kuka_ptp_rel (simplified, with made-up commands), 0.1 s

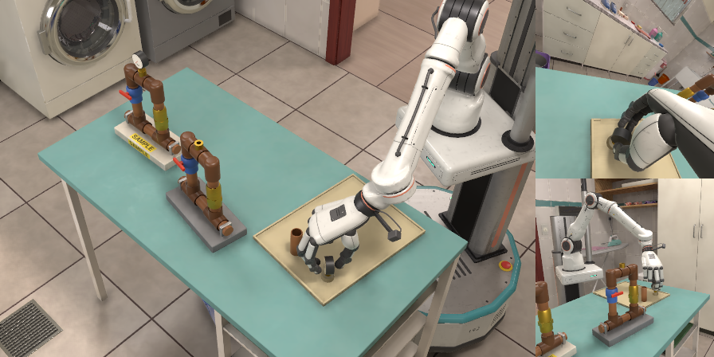R joints -40 30 100 -63 47 82, 617 337 65, -1 0 -100, 96 -29 -1, 33, tips 22 41 175, 33 95 177, 9 95 177, -14 57 93, -30 56 84. Torso joints 483. Base. Camera 1128 1226 1397, -26 -65 -71, -93 36 0

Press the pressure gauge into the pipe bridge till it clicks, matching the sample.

GRIP(40.4)
